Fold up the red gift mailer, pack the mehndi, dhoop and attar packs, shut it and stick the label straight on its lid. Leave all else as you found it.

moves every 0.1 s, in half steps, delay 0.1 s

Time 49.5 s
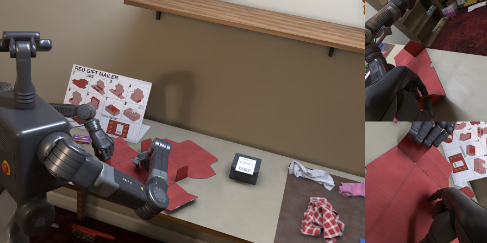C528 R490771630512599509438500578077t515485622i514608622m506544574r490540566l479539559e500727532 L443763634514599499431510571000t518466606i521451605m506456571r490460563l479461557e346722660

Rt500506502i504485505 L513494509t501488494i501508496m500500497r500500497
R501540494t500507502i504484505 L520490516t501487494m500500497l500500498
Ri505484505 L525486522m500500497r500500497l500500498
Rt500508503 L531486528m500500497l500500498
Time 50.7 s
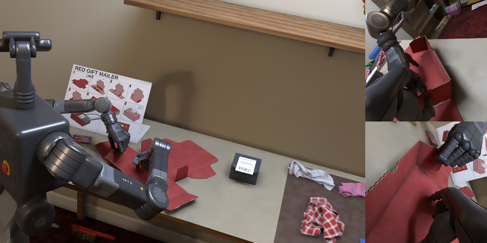C528 R490770630512599509438500579075t515485622i515608623m506544574r490540566l479539559e500727532 L460760647513599499431510571000t520465606i520451606m506454564r490458556l478458551e363723661

Ri505484505 L524532523
Rt500514504 L519530519
L514526515t499492495i501507495m500500499
L509518511t500497499i500503499m500500499
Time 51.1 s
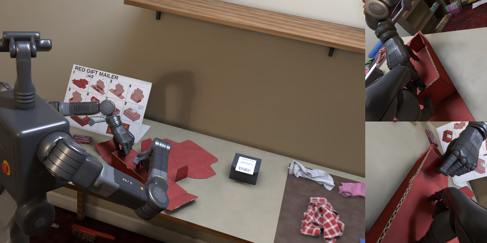C528 R490770630512599509438501579074t515486622i515607623m506544574r490540566l479539559e500727532 L464765650513599498431510571000t519464606i520450606m506455563r490458556l478458551e367724660

Lt500501500i500499500m500500501
Rt499514504i505483505 L504506507t500502500m500500501
L503504505t500503500i500498500
Rt499515504 L502496503t500503500i500498500
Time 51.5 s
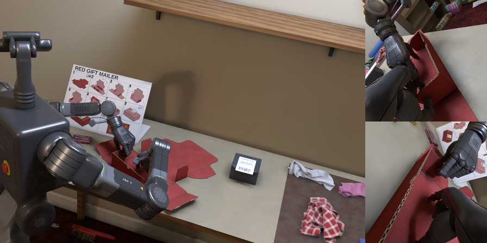C528 R490770630512599509438500579074t515486622i515607623m506544574r490540566l479539559e500727532 L464765651514599499430510571000t519467606i520449607m506454563r490458556l478458551e368724660

L501486502t500505501i500493501m500500502r500501502l500501501
L502456503t498509502i498486501m500502505r500503503l501503503
Rt499515504i505483505 L508428509501500497500t498509500i498487501m500502509r500501506l500501503
L532426532508498490500t498504499r500501504l501501505
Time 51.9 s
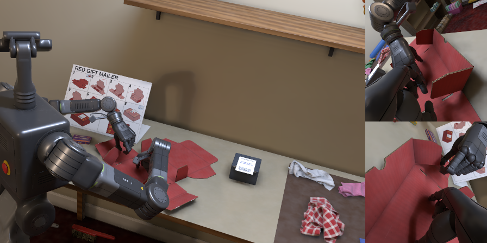C528 R490770630512599509438501579074t515487623i515607623m506544574r490540566l479539559e500727532 L465756651515599499431511571015t518476607i518436608m506456569r490460559l478460553e368721662

Rt499515504 L558444556515498486500t499499499i499497500m500500505r500500503
L576472573519496481500t500496500r500500502l500500503e553476505
L586488581521496477500r500500502l500500502
L585502584523496476500m500500501r500500502
